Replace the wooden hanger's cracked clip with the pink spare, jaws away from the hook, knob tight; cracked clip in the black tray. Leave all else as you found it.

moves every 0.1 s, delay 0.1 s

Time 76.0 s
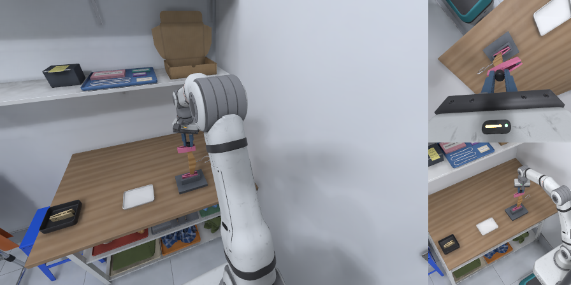C537 R471624407500600500406500535021e502534326

R501500500500560500500
R501500500500559501500
R500500500500559500500
R500500500500559500500
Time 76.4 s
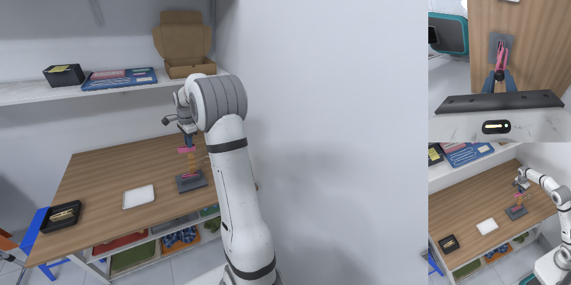C537 R472624407500600500464500593021e502533326

R500500500500559500500
R500500500500559500500
R500500500500559500500
R500500500500559500500
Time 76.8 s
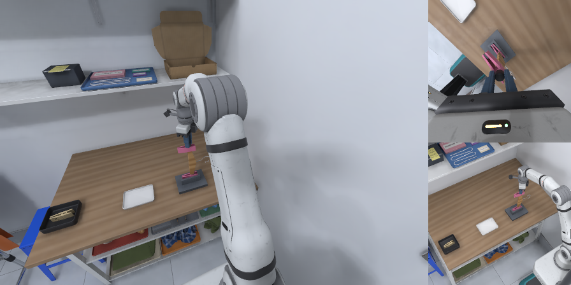C537 R472624407500600500545500589021e502534326

R500500500500555500500
R500499500500536500500
R500499500500515500500
hold
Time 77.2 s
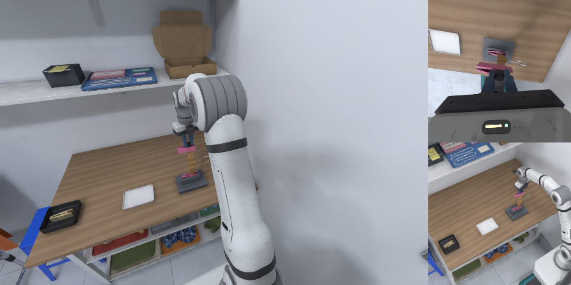C537 R472624407500600500584500554021e502534326

hold
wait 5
R500498500500500500510
R500498500500496500500
R500499499500477500500
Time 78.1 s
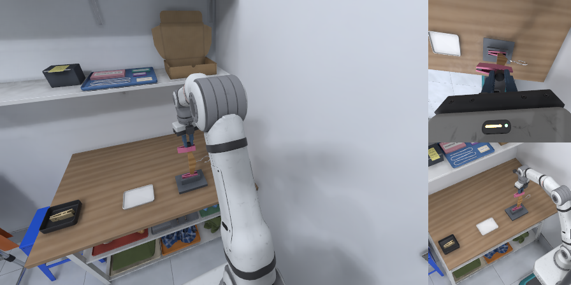C537 R472623407500600500583500556021e502534326

R500500499500455500500
R500500500500443500500
R500500500500441501500
R500500500500441501500
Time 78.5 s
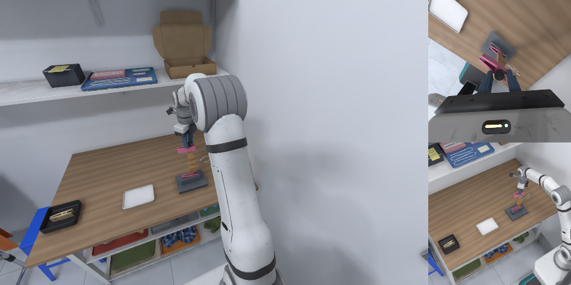C537 R471623407500600499526500596031e502534326

R501500500501441500500
R501500500501441500500
R500500499500441500500
R500499500500441500500
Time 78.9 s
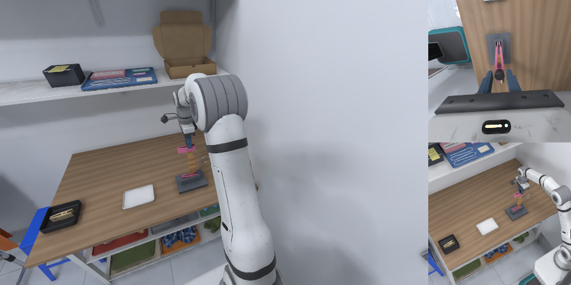C537 R472623407500600500446500584031e503533326

R500500500500441500500
R500500500500441500500
R500500500500441500500
R500499500500441500500
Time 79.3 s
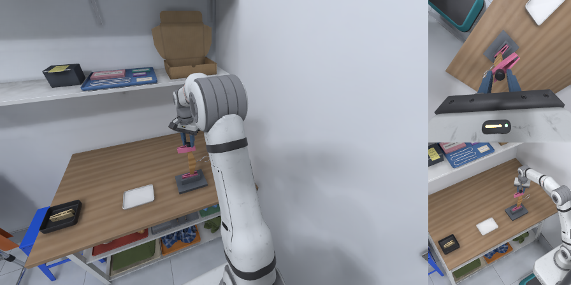C537 R472623407500600500401500517031e503533326

R500500500500441500500
R500500500500441500500
R500500500500441500500
R500499499500441500500
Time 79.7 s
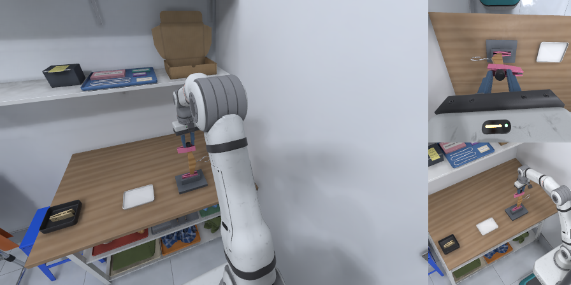C537 R472623407500600500422500438031e502534326

R500499499500441500500
R500500500501441500500
R500500500501441500500
R500500500500441500500
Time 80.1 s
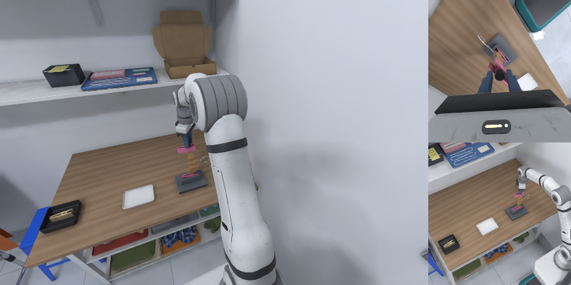C537 R472623407500600500494500400031e502533326

R500500500500441500500
R500500500500441500500
R501499500500441500500
R500499500500440500500
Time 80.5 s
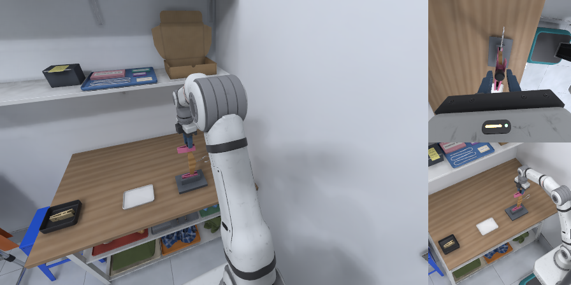C537 R472623407500600500570500428031e502533326

R500500500500440500500
R500500500500441501500
R500500499500445501469
R501500500500464500500
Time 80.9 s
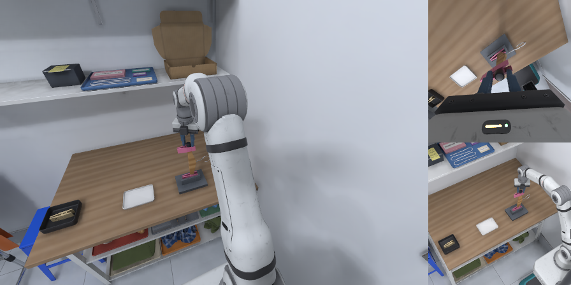C537 R472623407500600499600500503030e502534326

R500500500501489500500
R500500500500521500500
R500500500500545500500
R500500500500557500500
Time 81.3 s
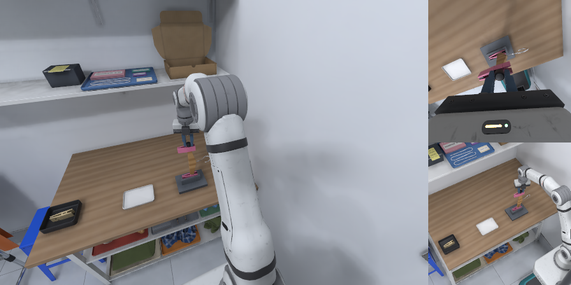C537 R472623407500600500599500485021e502534326

R500500500500559500500
R500500500500559500500
R500500500500559500500
R500500500500560500500
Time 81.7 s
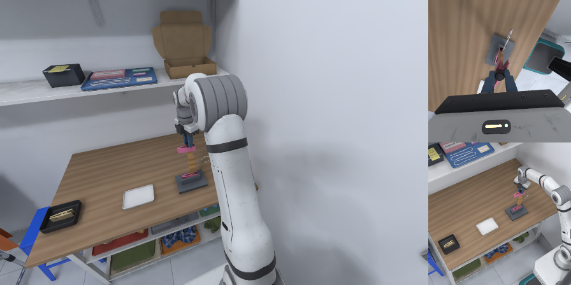C537 R472623407500600500555500416021e502533326

R500500500500560500500
R500500500500559500500
R500500500500559500500
R500500500500559500500
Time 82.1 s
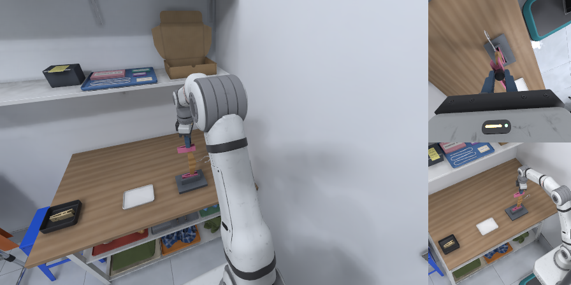C537 R472623407500600500464500407021e502533326

R500500500500559500500
R500500500500559500500
R500500500500559500500
R500500500500559500500
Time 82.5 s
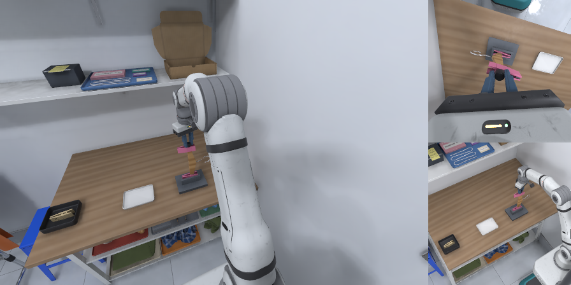C537 R471623407500600500411500454021e502533326

R500500500500559500500
R500500500500559501500
R501500500500559501500
R500500500500560500500
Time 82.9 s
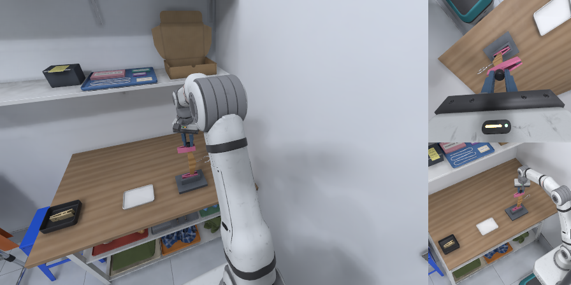C537 R472623407500600500406500535021e502533326

R500500500500560500500
R500500500500559500500
R500500500500559501500
R500500500500559501500
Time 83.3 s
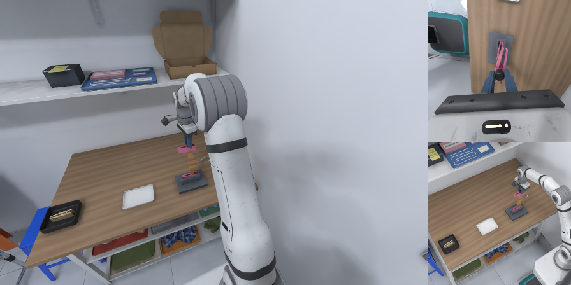C537 R472623407500600500464500593021e502533326

R500500500500559500500
R500500500500559500500
R500500500500559500500
R500500500500559500500
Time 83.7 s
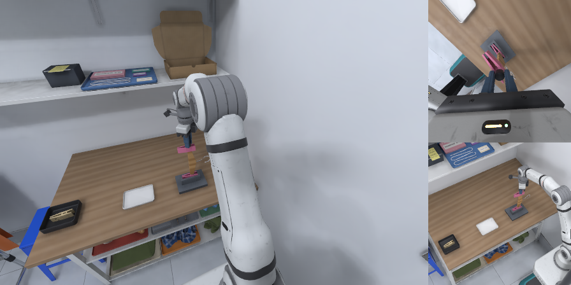C537 R472623407500600500545500589021e502533326

R500500500500555500500
R500500500500536500500
R500500500500515500500
hold
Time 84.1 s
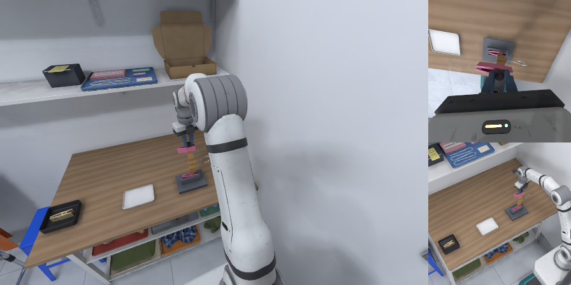C537 R472623407500600500584500554021e502533326

hold
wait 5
R500500500500500500510
R500500500500496500500
R500500500500477500500
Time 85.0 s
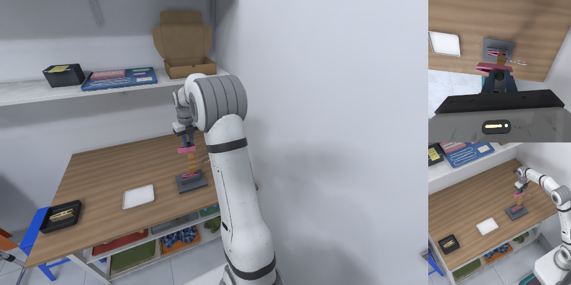C537 R472623407500600500583500556023e502534326

R500500500500455500500
R500500500500443500500
R500500500500441501500
R501500500500441501500
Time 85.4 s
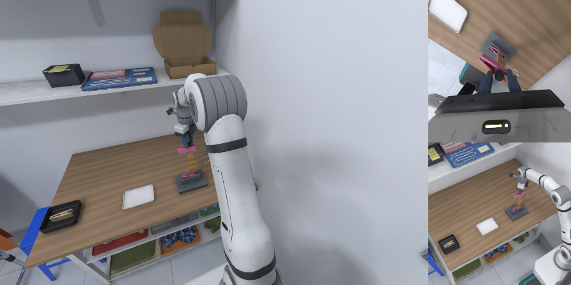C537 R471624407500600500527500596031e502534326

R501500500500441500500
R500500499501441500500
R499500499500441500500
R500499500500441500500
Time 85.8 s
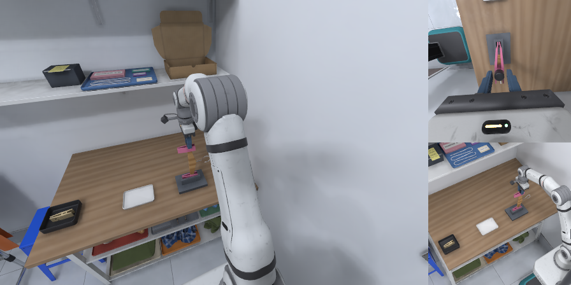C537 R472624407500600500446500584031e503533326

R500500500500441500500
R500500500500441500500
R500500500500441500500
R500500500500441500500
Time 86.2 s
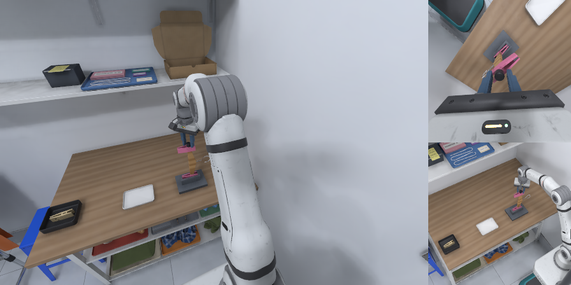C537 R471624407500600500401500517031e502534326

R501500500500441500500
R501499500500441500500
R500499500500441500500
R500500500500441500500
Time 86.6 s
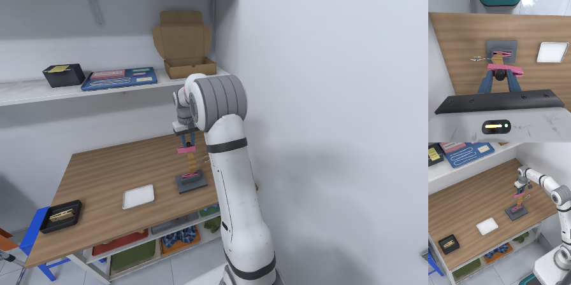C537 R472624407500600500422500438031e502534327

R500500499500441500500
R500500499500441501500
R500499500501441501500
R500500500501441500500
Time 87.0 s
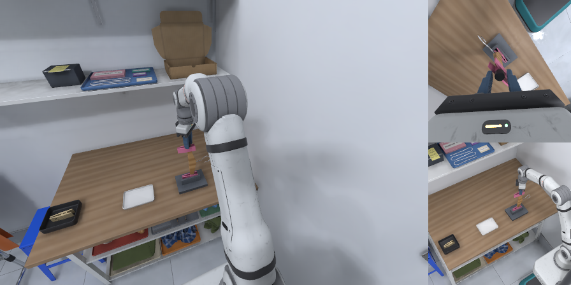C537 R472624407500600500494500400031e503534326

R500500500501440500500
R500500500500440500500
R501500500500441500500
R500500500500441500500
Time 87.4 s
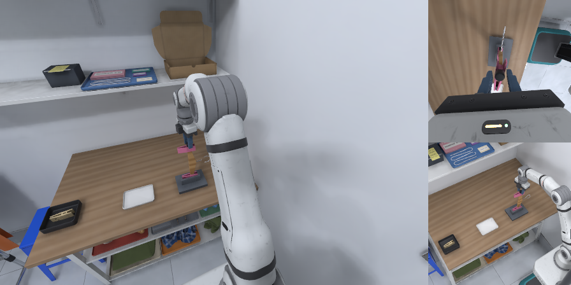C537 R472624407500600500570500429031e502534326

R500499500500441500500
R500499500501441500500
R500500500501445500469
R500500499500464500500
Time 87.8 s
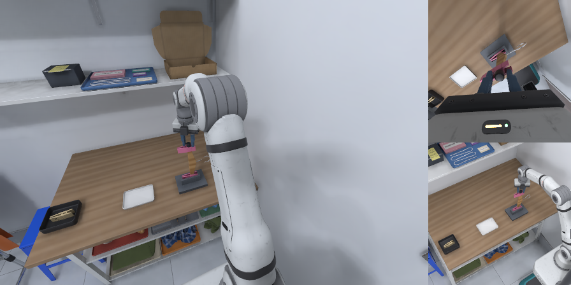C537 R472624407500600500600500503031e502533326

R500500500500489500500
R500500500500521500500
R500500500500545500500
R500500500500557500500
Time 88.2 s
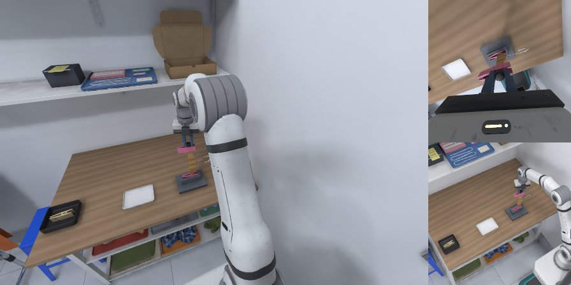C537 R472624407500600500597500475021e502534326

R500500500500559500500
R500500500500559500500
R500500500500559500500
R500500500500560500500
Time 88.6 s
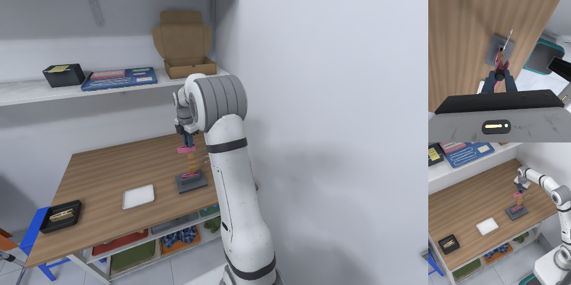C537 R472624407500600500546500411021e502534326

R500500500500560500500
R500500500500559500500
R500500500500559500500
R500500500500559500500
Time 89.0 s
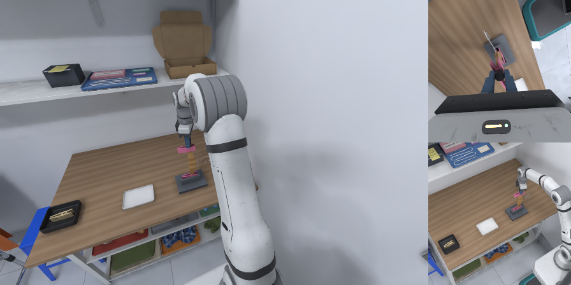C537 R472624407500600500474500403021e502534326

R500500500500559500500
R500500500500559500500
R500500500500559500500
R500500500500559500500
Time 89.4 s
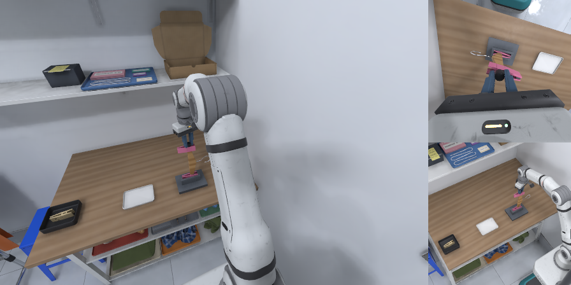C537 R472624407500600500411500454021e502534326

R500500500500559500500
R500500500500559500500
R501500500500559500500
R501500500500560500500
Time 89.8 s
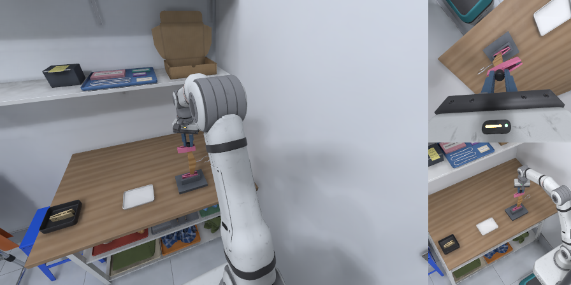C537 R472624407500600500406501535021e502534326

R500500500500560500500
R500500500500559500500
R500500500500559500500
R500500500500559500500
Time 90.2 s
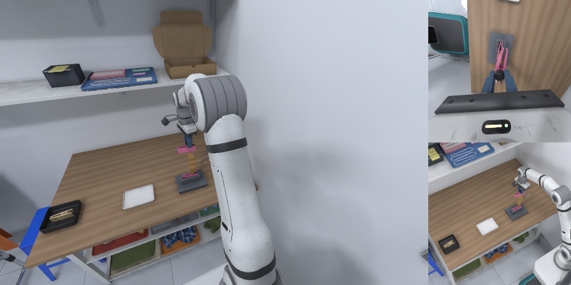C537 R472624407500600500464500593021e502534326

R500500500500559500500
R500500500500559500500
R500500500500559500500
R500500500500559500500
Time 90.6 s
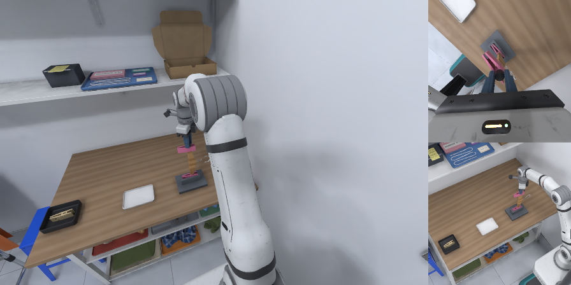C537 R472624407500600500554500584021e502534327

R500500500500556500500
R500500500500536500500
R500500500500514500500
hold
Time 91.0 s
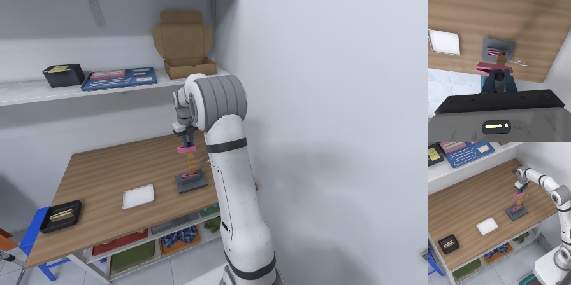C537 R472624407500600500584500554021e502534327

hold
R500500499500500500510
R500500499500496500500
R500500500500477500500
R500499500500456501500
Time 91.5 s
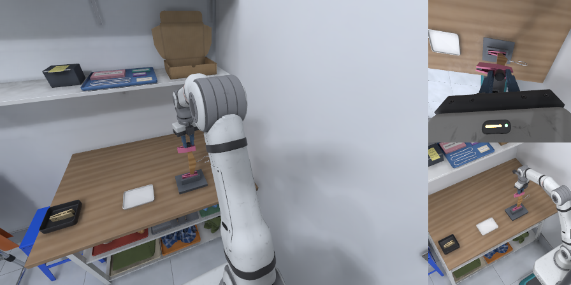C537 R472624407500600500577500564031e502534326

R500500500500444501500
R501500500500441500500
R501500500501440500500
R500499500500441500500
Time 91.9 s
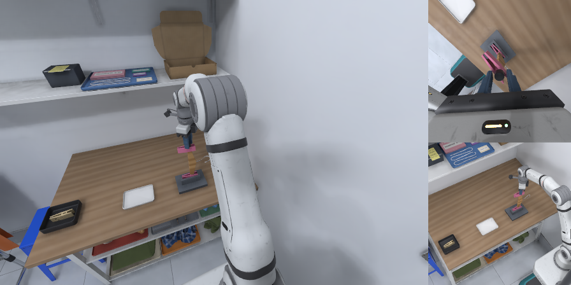C537 R472624407500600500506500600031e503534326

R500499499500441500500
R500500500500441500500
R500500500500441500500
R500500500500441500500
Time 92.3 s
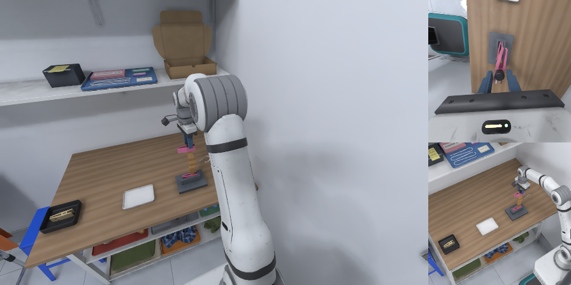C537 R472624407500600500430500571031e502534326

R500500500500441500500
R500500500500441500500
R500500500500441500500
R500500500500441500500
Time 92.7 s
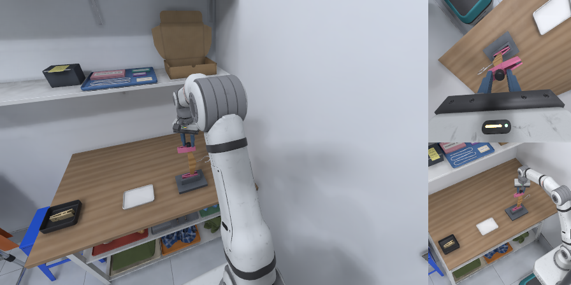C537 R472624407500600500400500496031e502534326

R500500500500441500500
R500499500500441500500
R500499500500441500500
R500499500500444500469
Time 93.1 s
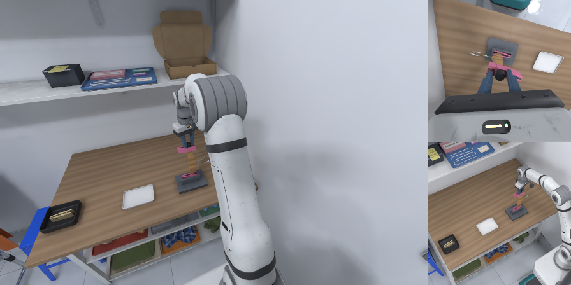C537 R472624407500600500436500423031e502534326

R500500499500464500500
R500500499500489500500
R500500500500521500500
R500500500500545500500
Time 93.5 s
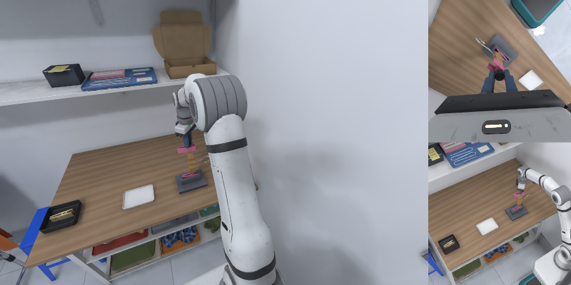C537 R472624407500600500453500412021e502534326

R500500500500557500500
R500500500500559500500
R500500500500559500500
R501500500500559500500
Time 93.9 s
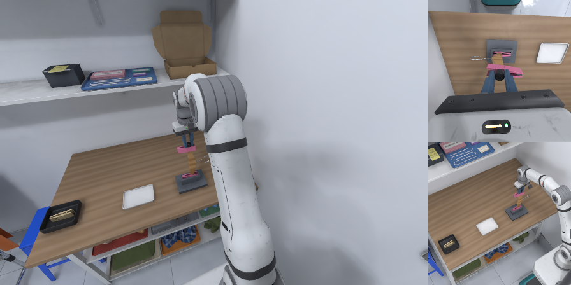C537 R471624407500600500401500484021e502534326

R501500500500559500500
R500500500500559500500
R500500500500559500500
R500500500500559500500
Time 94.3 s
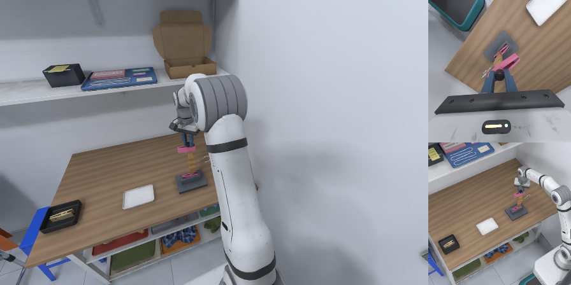C537 R472624407500600500416500554021e502534326

R500500500500560500500
R500500500500560500500
R500500500500560500500
R500500500500560500500
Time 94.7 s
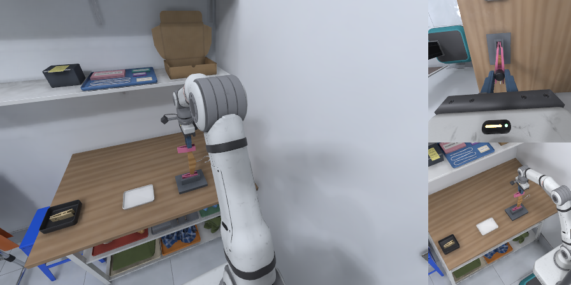C537 R472624407500600500483500599021e502534326

R500500500500560500500
R500500500500560500500
R500500500500561500500
R500500500500557500500
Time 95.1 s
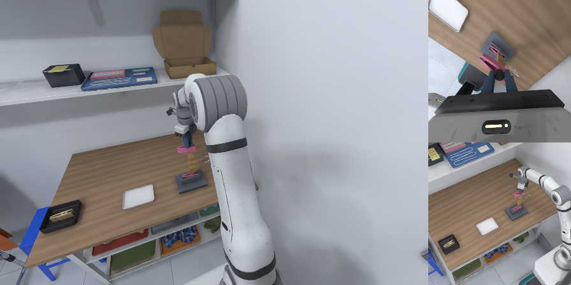C537 R472624407500600500562500578022e502534326

R500500500500537500500
hold
hold
R500500500500501500500
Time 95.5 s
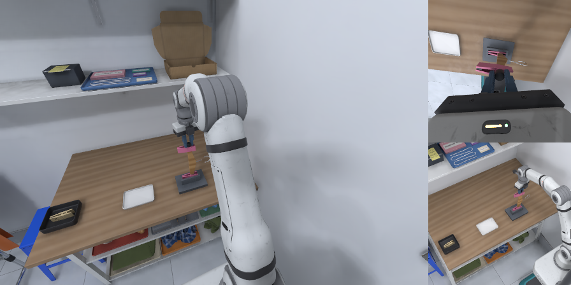C537 R472624407500600500584500555021e502534326

R500500500500501500515
hold
hold
hold
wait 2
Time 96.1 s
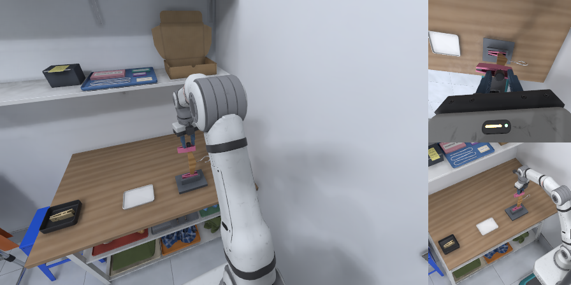C537 R472624407500600500584500554036e502534326

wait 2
R500494500
R501487499501500501500
R502479495504500502500
R505473488509500503540
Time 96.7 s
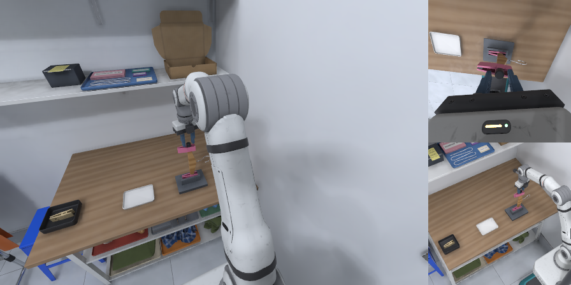C538 R472620406499600502584500554036e504532323

R508470479516500506540
R511470472523500509540
R513470467527500511540
R514469466529500511540
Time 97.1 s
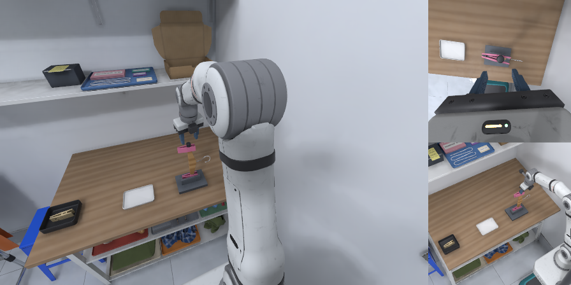C537 R476608396488594531584493553063e513520298

R513469466530500511540
R512471469528500511538
R509478476521500508500
R507486485514500505500
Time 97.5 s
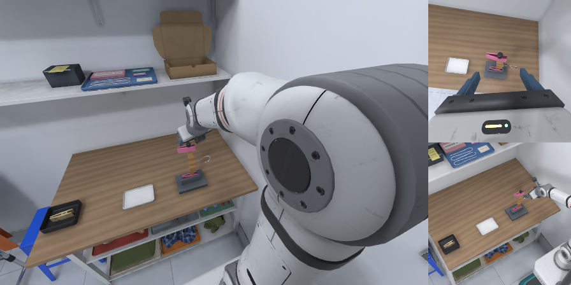C537 R480597384476573563586486549099e525517268

R503494494507500503500
R501498498
hold
hold
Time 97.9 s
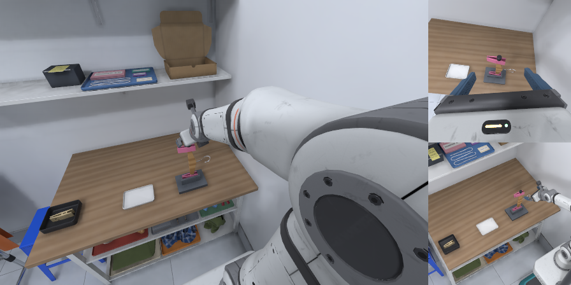C537 R481595382474569568586485548110e526518263

hold
hold
hold
hold
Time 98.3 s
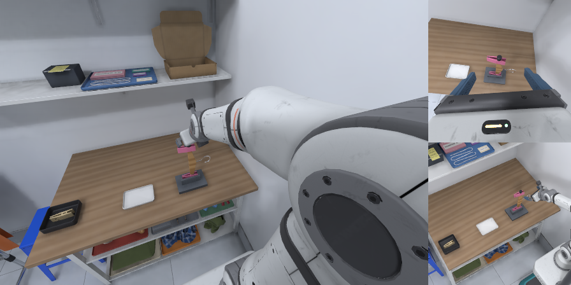C537 R481595382474569568586485548110e526518263

hold
hold
hold
